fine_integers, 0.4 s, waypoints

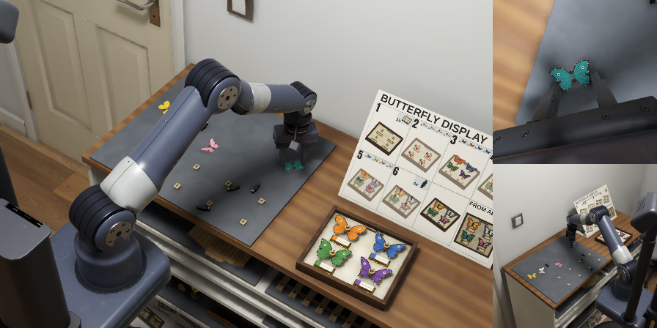R 628 -151 21, 1 0 -100, -69 73 -1, 47. Base. Camera -619 -777 1443, 59 37 -72, 55 -83 3
62777,-15142,2089,-11559,29127,-39,4730,0,0,0

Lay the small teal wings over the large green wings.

62728,-15113,2248,-11569,29145,-35,4476,1,-2,0
